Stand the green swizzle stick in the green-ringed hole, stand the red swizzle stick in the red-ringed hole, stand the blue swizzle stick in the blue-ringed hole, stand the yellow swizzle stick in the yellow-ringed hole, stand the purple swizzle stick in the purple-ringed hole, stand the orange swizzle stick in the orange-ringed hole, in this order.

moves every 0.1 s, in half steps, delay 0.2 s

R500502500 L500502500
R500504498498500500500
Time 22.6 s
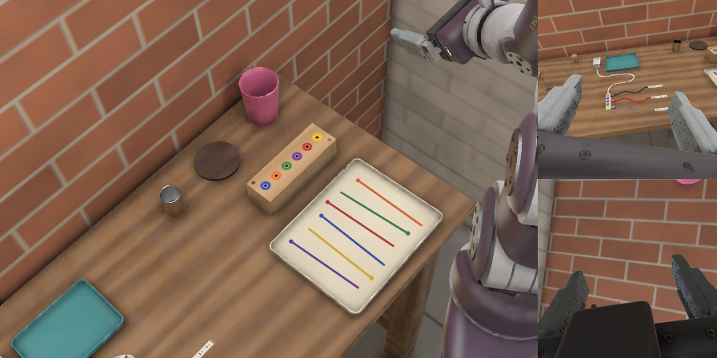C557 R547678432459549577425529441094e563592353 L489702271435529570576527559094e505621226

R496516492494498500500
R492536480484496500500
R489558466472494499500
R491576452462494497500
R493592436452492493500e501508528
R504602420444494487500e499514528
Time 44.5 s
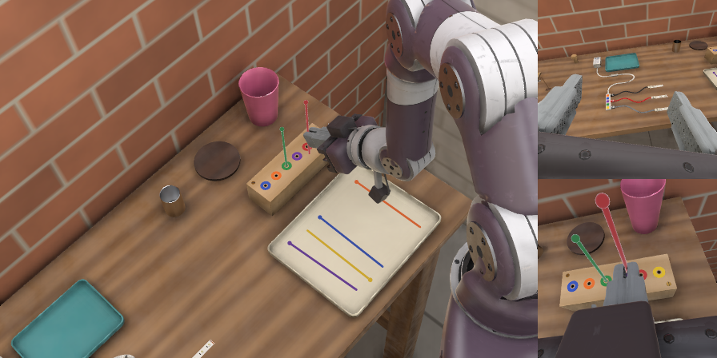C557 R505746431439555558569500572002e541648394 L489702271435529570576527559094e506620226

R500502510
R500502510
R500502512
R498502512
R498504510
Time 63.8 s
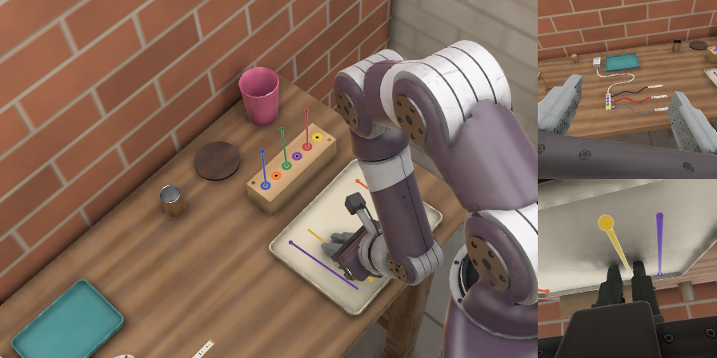C557 R511772391451572549430500429014e526668387 L489702271435529570576527559094e508620226

hold
hold
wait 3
R502478504504494496500
R502456508510484490500
R500446516522466478500
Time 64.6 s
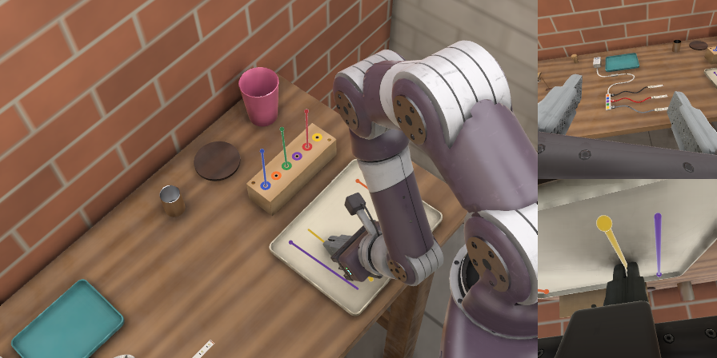C557 R511771391451572549430501429002e526667387 L489702271435529570576527559094e508620226

R498446524535450467500
R499452530541442461500
R501460532543440461500
R501468532541440463500
R503472534541440461500
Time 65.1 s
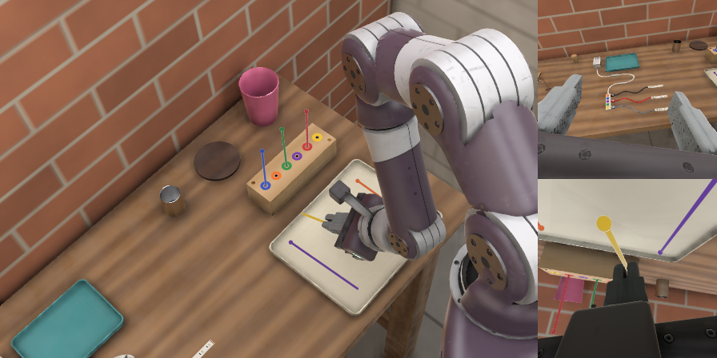C557 R511757397451572549466536413002e530652389 L489702271435529570576527559094e508620226

R503476536541440461500
R503480536541442461500
R503482538543442461500
R505484540543442461500
R505486542541440459500
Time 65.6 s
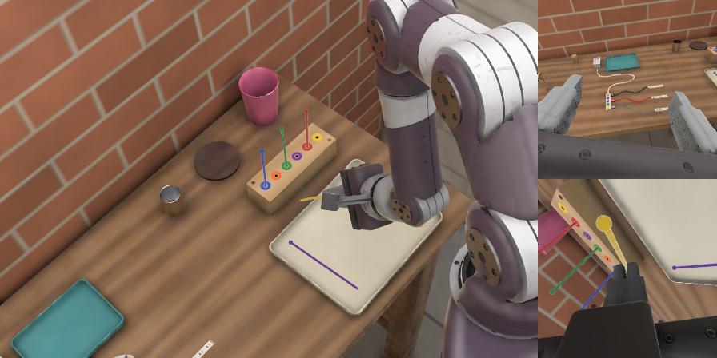C557 R512751405450571549524566429002e536644391 L489702271435529570576527559094e508620226

R507488544541442459500
R507490546543442461500
R505492546543442461500
R503492548543442459500
R503494550543442459500
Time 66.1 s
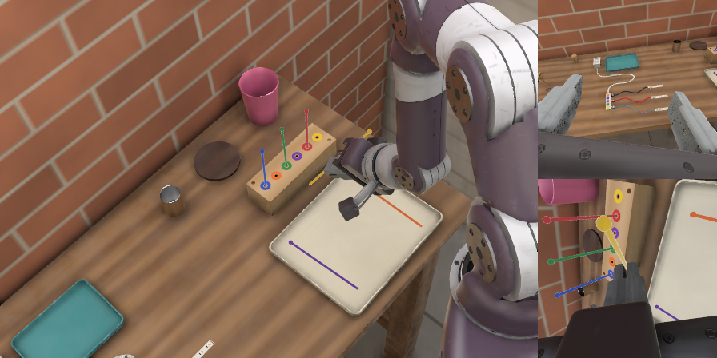C557 R513747416449570549574565483002e542639392 L489702271435529570576527559094e508620226

R501496554541444461500
R497496558543442459500
R491500560543442459500
R487502560541446463500
R481504550529464475500
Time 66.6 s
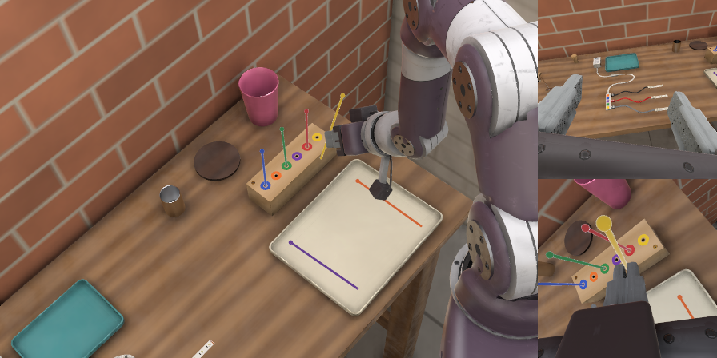C557 R513745431448570549583528547002e545638394 L489702271435529570576527559094e508620226

R481506536514482486500
R488506518
hold
R500502498500500500500
hold
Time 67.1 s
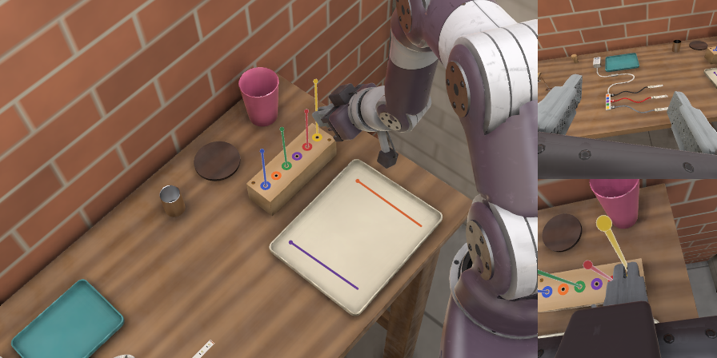C557 R509746442448570549569500573002e543641396 L489702271435529570576527559094e508620226

hold
R500504498
R500506498
R500508498
R500510498502500500500
R500510498
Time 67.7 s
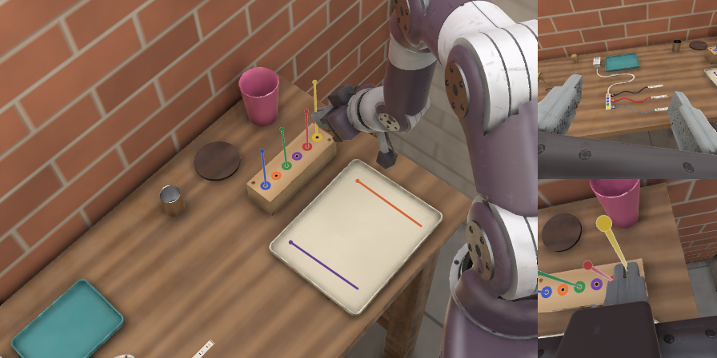C557 R509747442448570549569500573002e543641396 L489702271435529570576527559094e508620226

R500510498
R502510498
R502510498
R502512500
R500512500
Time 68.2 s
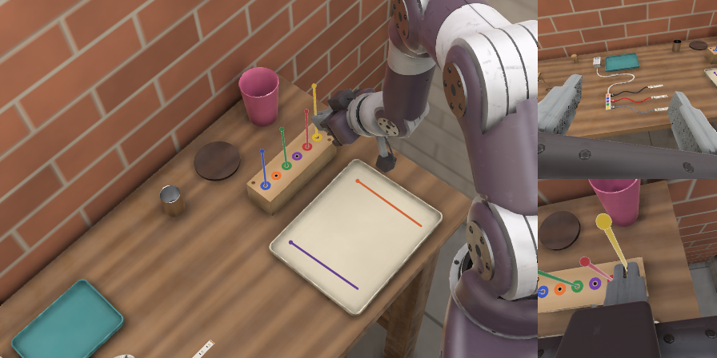C557 R509749442448569550569499573002e543644396 L489702271435529570576527559094e508620226

R500512498
R500512498
R500512498
R500512500
R502512498
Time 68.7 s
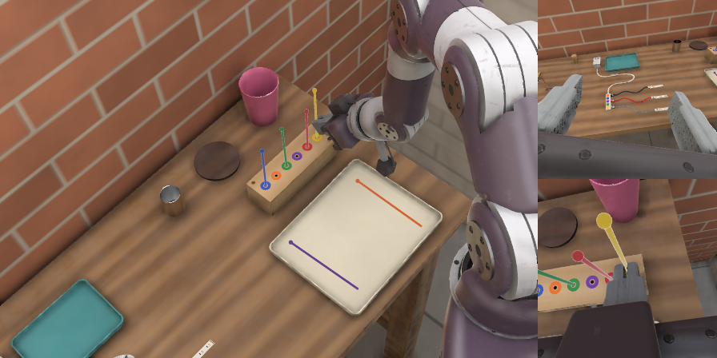C557 R509752442448569550569499573002e543647397 L489702271435529570576527559094e508620226

R502512498
R500512498
R500514500
R500514498
R502512498
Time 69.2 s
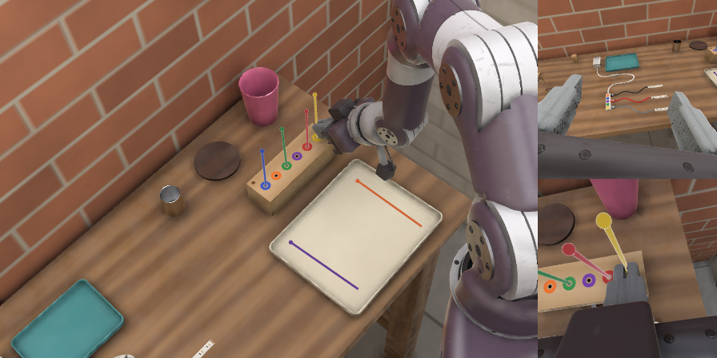C557 R509755442448569550569499573002e543649397 L489702271435529570576527559094e508620226

R502512500
R500512500
R500510498
R500506498
R502504498
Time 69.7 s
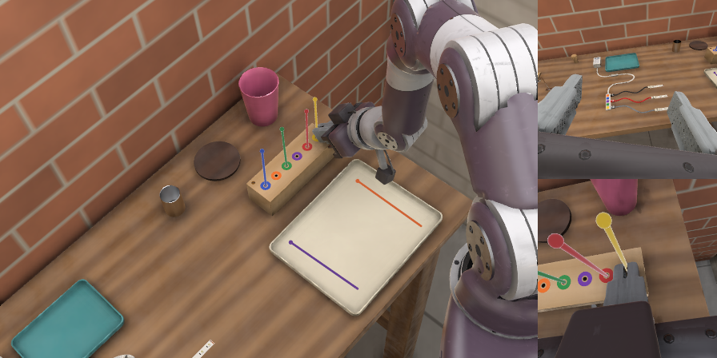C557 R509758442448569550569499573002e543652397 L489702271435529570576527559094e508620226

hold
hold
hold
R500504498498500498514
R500504498498500498512
hold
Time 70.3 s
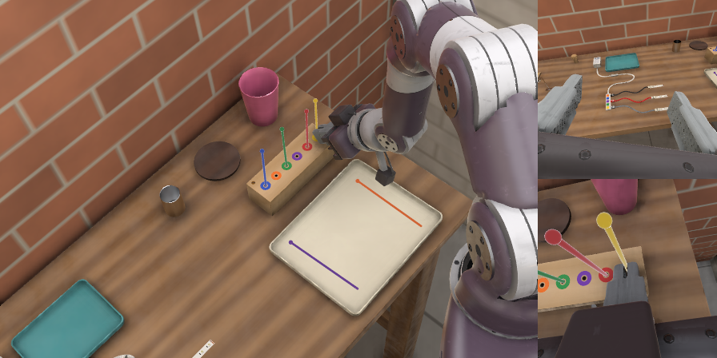C557 R509759442448569550569499573002e543653397 L489702271435529570576527559094e508620226

hold
hold
hold
R514494480
R527488461500502496500
R531484445494506484500
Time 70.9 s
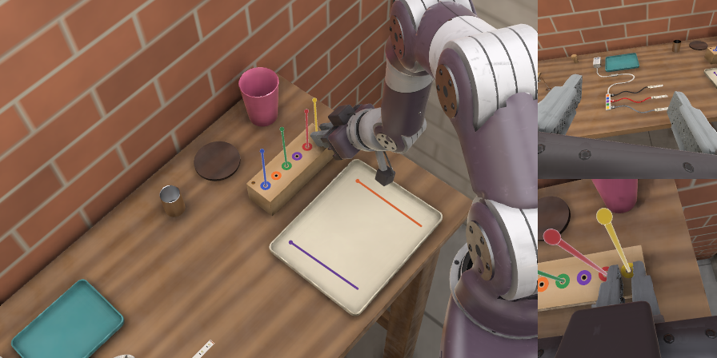C557 R509759442448570549569499573014e543652397 L489702271435529570576527559094e508620226

R525484436489508474526
R517488434485506468500
R513490434483504468500
R509492434479502470500
R505494434475500469500
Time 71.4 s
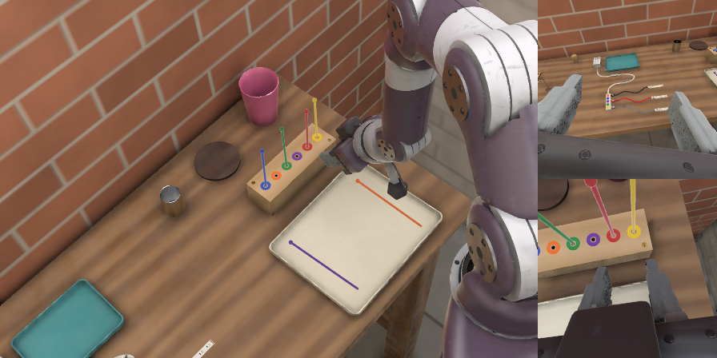C557 R516755427465582546571492570040e538639390 L489702271435529570576527559094e508620227

R501496434473498471500
R499498434470496475500
R497498436468496479500
R495500440466496481500
R493502440466498481500
